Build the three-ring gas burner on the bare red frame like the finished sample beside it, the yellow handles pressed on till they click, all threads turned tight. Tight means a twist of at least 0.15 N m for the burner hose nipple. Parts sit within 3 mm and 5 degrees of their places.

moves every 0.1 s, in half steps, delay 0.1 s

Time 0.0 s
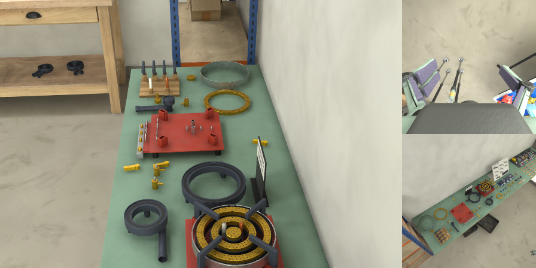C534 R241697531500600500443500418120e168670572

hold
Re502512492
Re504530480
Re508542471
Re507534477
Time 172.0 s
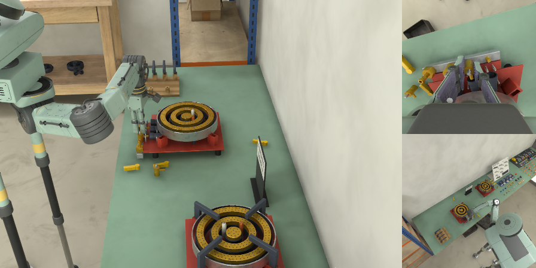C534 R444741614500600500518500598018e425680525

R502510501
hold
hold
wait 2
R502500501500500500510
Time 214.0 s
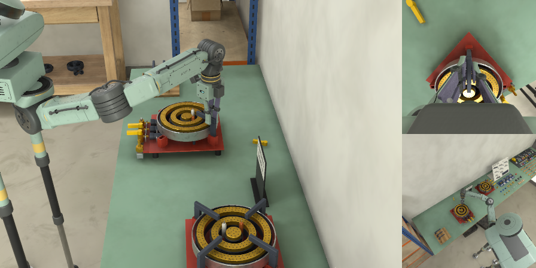C534 R507722598499600500433499426010e437674543

R500510500
R500510500e498498499
R500510500
R500506500
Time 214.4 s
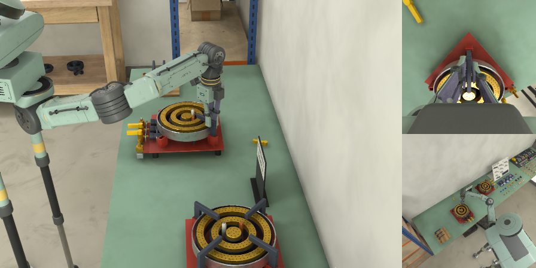C534 R507725598499600500433499426010e437675543

R500504500
hold
hold
R500502500500500500512
hold
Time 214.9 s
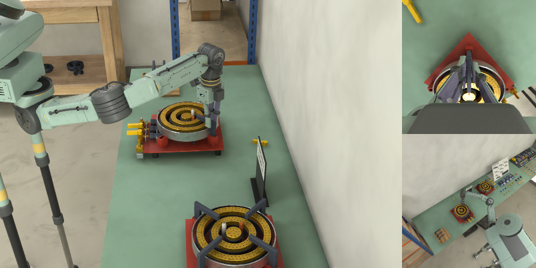C534 R507725598499600500433499426010e437675543

hold
hold
hold
hold
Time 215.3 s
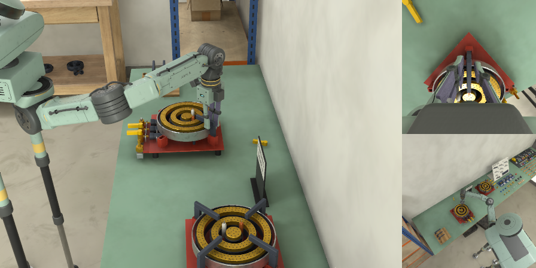C534 R507726598499600500433499426022e437675543

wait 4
R500488500
R500474500500498500506
R499458502
R496454505500498500500
R489466522500490500500
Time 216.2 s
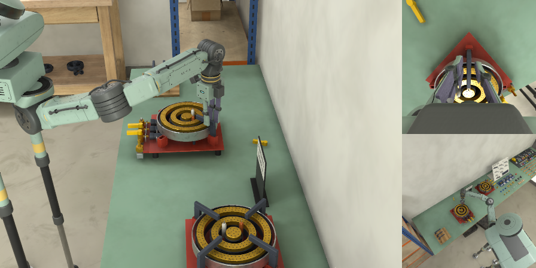C534 R507721598499600500434499425028e437674543

R479484542500478500500e502488515
R466498573498460499500e508492523
R455500597499448498500e516496532
R448500614501440498500e520500539
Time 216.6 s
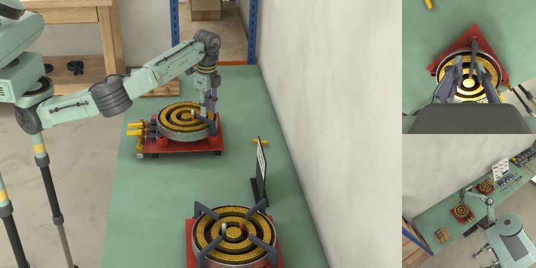C534 R503717606499600499446499416028e437671547

R445500615500438500500e522500546
R445500615500438500500e525502555
R445500615501438498500e524504559
R445500617501438498500e525506566
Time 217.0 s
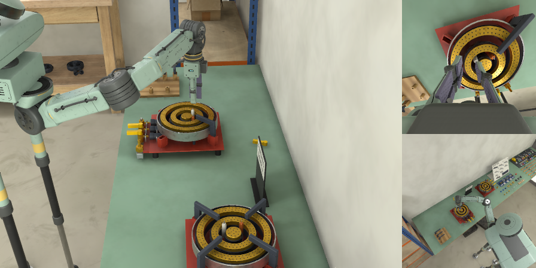C534 R491716630501600499487499401028e442671556

R447500618501440498500e523506571
R446500620502438501500e523508580
R445502617502438501500e518510582
R445500615502438499500e515510586
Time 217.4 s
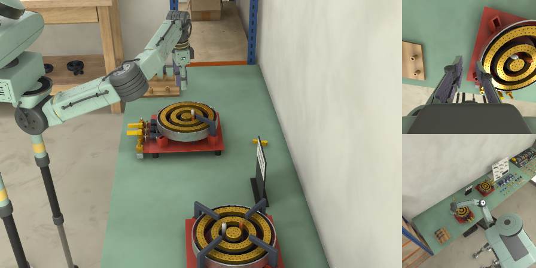C534 R480717655502600500532499405028e446672572

R444500619502436499500e510510595
R447500616502440499500e503510595
R445500617502438499500e498512599
R445500615502438499500e491512602
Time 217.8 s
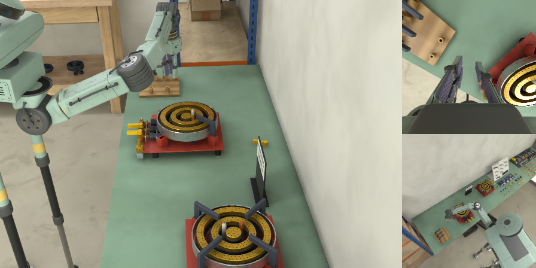C534 R468717679502600502570500429028e448674591

R444500619502436499500e483512608
R444500619502438499500e476514610
R445500617502438499500e468514609
R450500608502444499500e460512601
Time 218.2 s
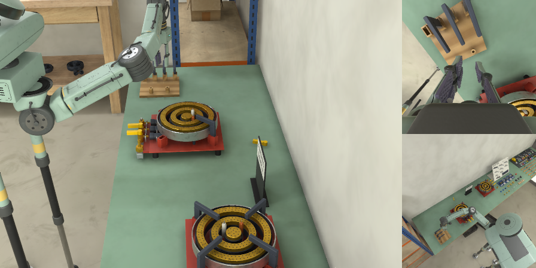C534 R456716703501600504594500466028e445677614

R456504593504450501500e459512590
R469516570504464501500
R484528541502478499500
R495530517
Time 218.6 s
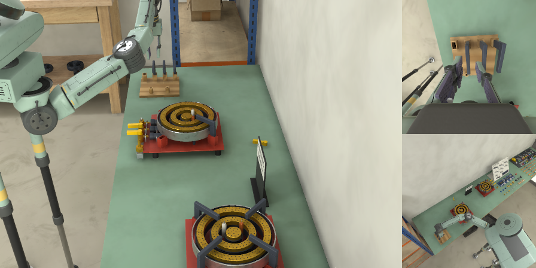C534 R447718722499600505600501501028e437680633

R499524504
R500512500
hold
hold
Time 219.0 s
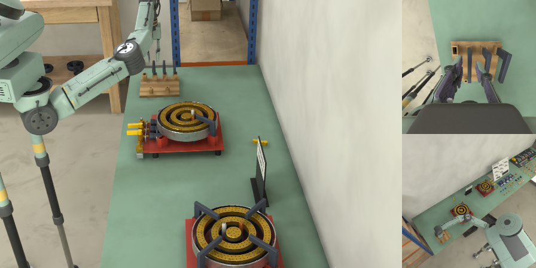C534 R446723725500600505600500505028e437682634

R500500500
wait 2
R502504501
R502508499
R502518499
R502526501
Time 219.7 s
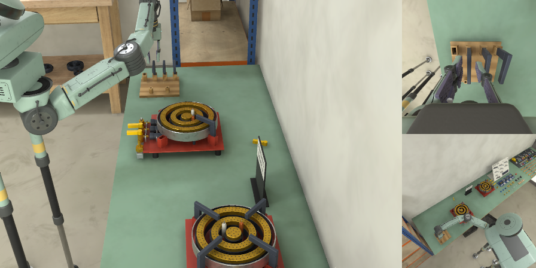C534 R446724725500600506600500505028e437683634

R502532501
R502530501
R500522500
R498514499
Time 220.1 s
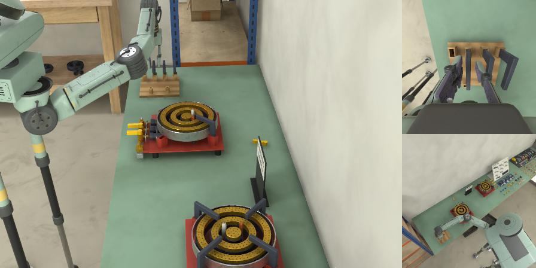C534 R447730725500600506600500505028e438686633

hold
hold
hold
R500498500500498500472
Re498492499
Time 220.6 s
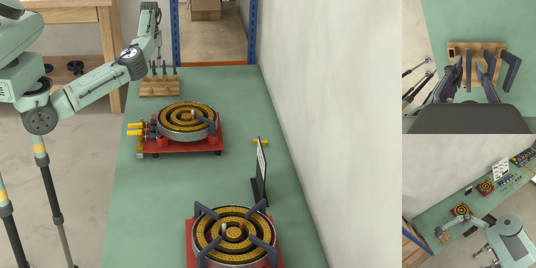C534 R447731725500600506600500505028e439687633

hold
hold
hold
hold
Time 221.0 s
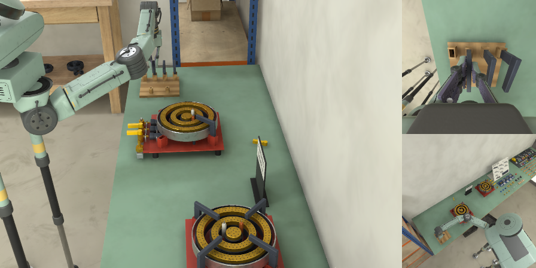C534 R446731725500600506600500506010e439686633

hold
hold
hold
R500502500
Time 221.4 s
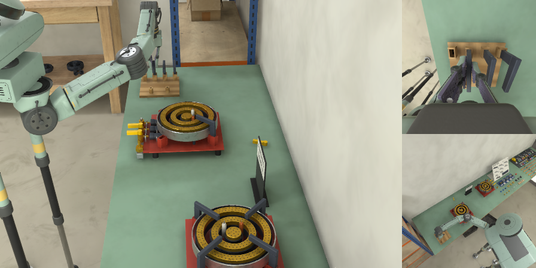C534 R446731725500600506600500506010e439686633

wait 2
R500496500
R500484500
R500458500
R500432500
R499410502
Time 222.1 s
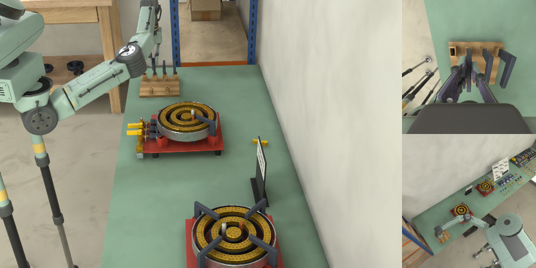C534 R447726725500600505600500506010e438685633

R500404500e468452518
R498408499e465454519
R500422500e467462520
R500446500
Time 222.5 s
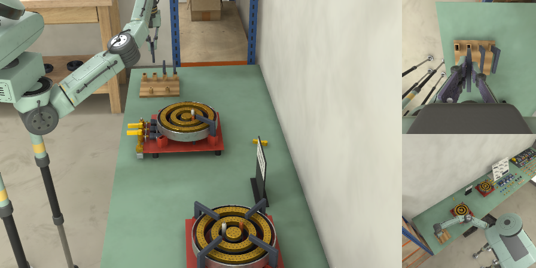C534 R446707725500600506600500506010e432676637

R500470500
R500488500
hold
hold
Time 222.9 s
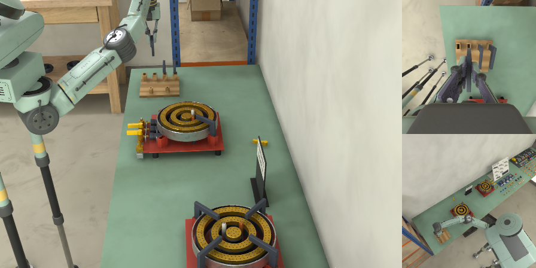C534 R447701725500600506600500506010e429673639

hold
hold
hold
R500500500
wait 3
B504501495
B515504482
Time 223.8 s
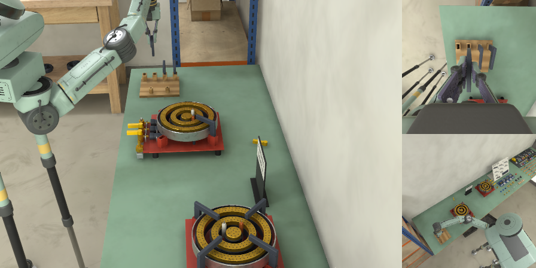C534 R447702725500600506600500506010e429673639

B530508464
B543511449
B551512439
R503500497 B550512441
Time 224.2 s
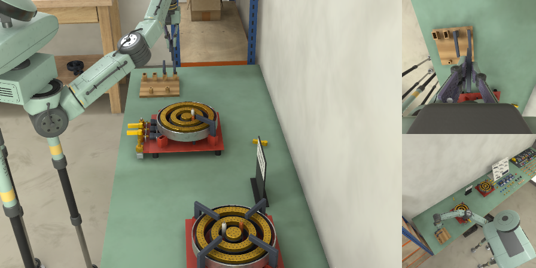C534 R474702710501600505600500495010e443673629

B543511448
R498498501500500500500 B529508465
B514504482
R495496503
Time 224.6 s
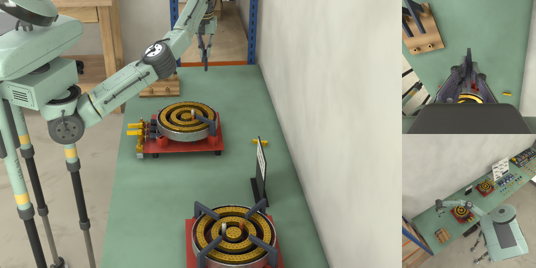C534 R504702687500600506598501482010e465673609

hold
hold
hold
hold
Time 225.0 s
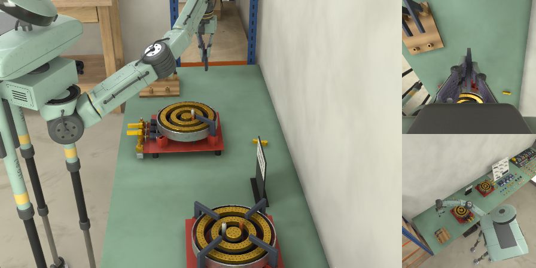C534 R503702688501600505598500482010e465673609

hold
R498498493500496500500
R494498484500486500500
R483496460500468500500
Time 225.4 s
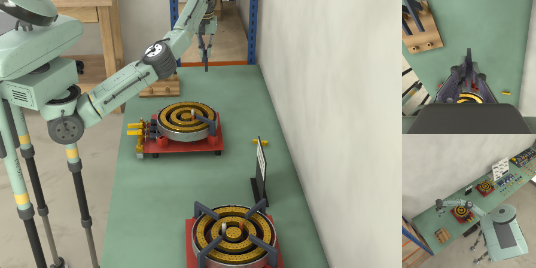C534 R503702687501600505599500484010e465673608

R474496434498448501500
R464498408498428501500e531500393
R458500394498416501500e528504383
R455498389498410501500e522510383
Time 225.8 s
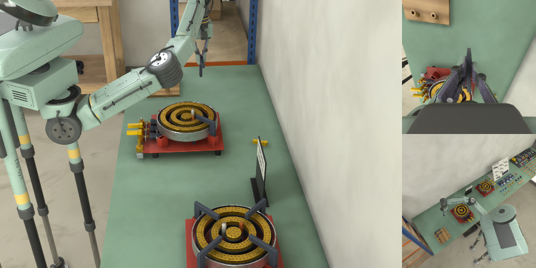C534 R497702672499600505597499524010e471673592

R455498389498410501500e515518392
R456498387496408501500e504512393
R455498389496410499500e492500393
R454498387496410499500e484496391
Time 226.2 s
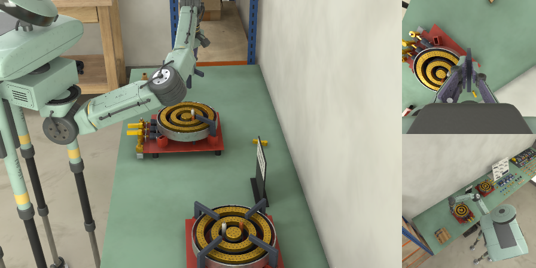C534 R489701649498600503563499577010e474675569

R454498387498410499500e478498391
R456498387498408501500e467494390
R456498387498408501500e455488391
R455498391498410499500e447490395
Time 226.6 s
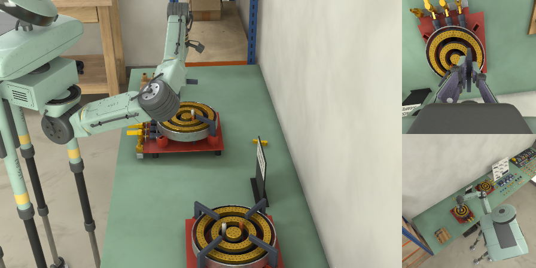C534 R480701626499600501504499600010e470675546

R455498391498410499500e441494395
R458498394498414499500e437500400
R461502399500420500500e433502408
R470516425500438500500e452518430
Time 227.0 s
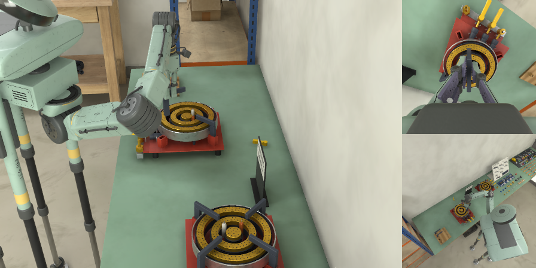C534 R471701604500600500446500584010e458673524

R479532450499458502500e472530452
R492548477499478502500e475514470
R498556491e478504477
R499540498e489502488
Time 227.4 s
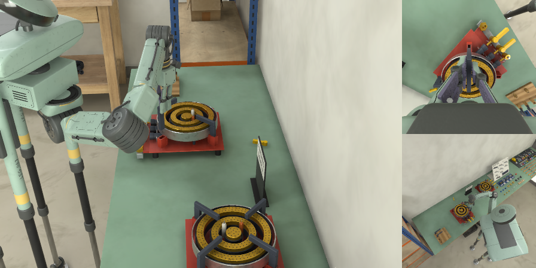C534 R467709595500600500426500567010e450678512

R498524499
R500510500
hold
hold
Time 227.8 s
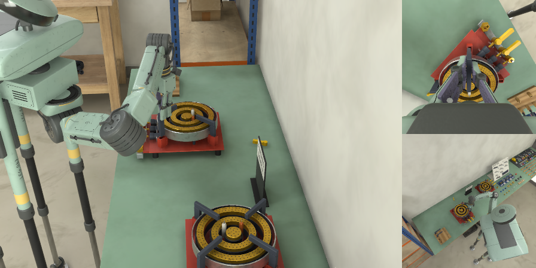C534 R467714595500600500426500567010e449679510

R500498500
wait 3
R499498502498498499500
R499502504
R501506502
R500510500
R500510500
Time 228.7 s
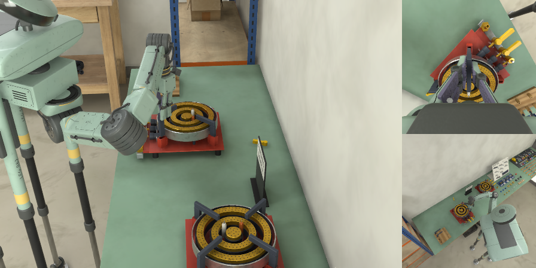C534 R467715596500600499425500566010e450679511

R500510500
R500510500
R500512500
R500512500
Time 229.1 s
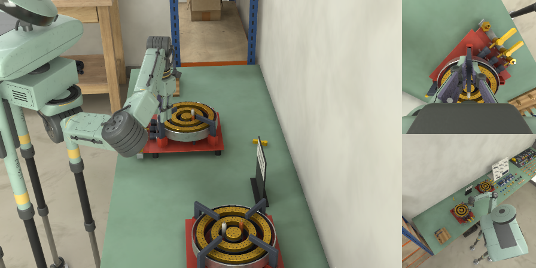C534 R467717596500600499425500566010e450680510

R500510500
R500510500e497500497
R500510500e497500497
R500510500e499504496
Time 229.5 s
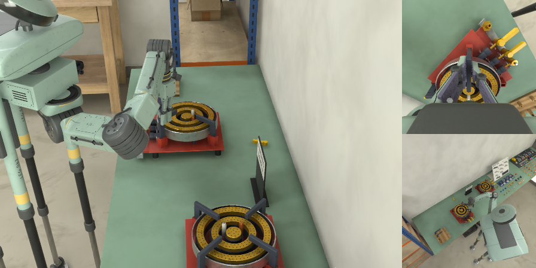C534 R467720596500600500425500566010e450681510

R500510500e501504498
R500510500
R500510500
R500510500
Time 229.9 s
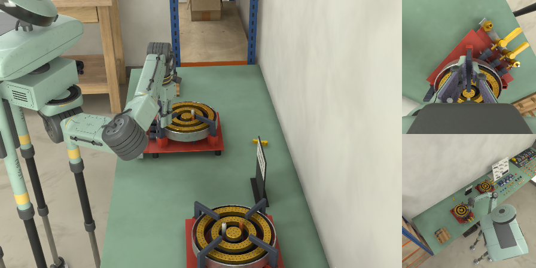C534 R467722596500600499425500566010e450682510

R500510500
R500510500
R500510500
hold
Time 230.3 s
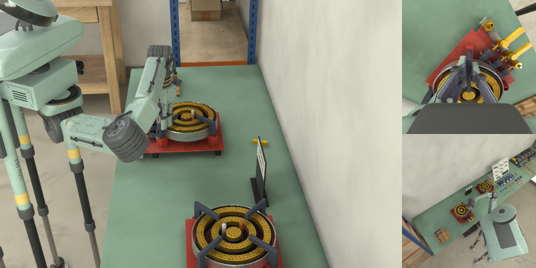C534 R467724596500600499425500566010e450683509

hold
R500498500
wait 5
R500498500500500500512
hold
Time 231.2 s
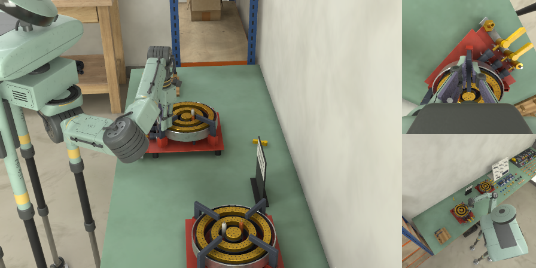C534 R467725596500600499425500566010e450684509

hold
hold
hold
hold
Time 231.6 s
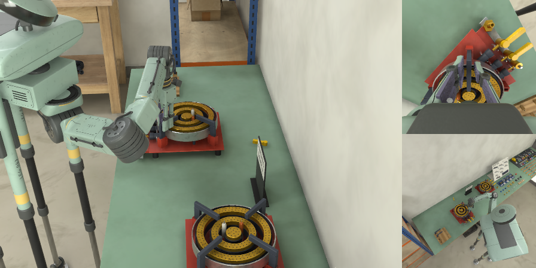C534 R467725596500600499425500566022e450683509

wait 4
R498488499
R500474500500500500508
R504462501500504500500
R508458502502512501500
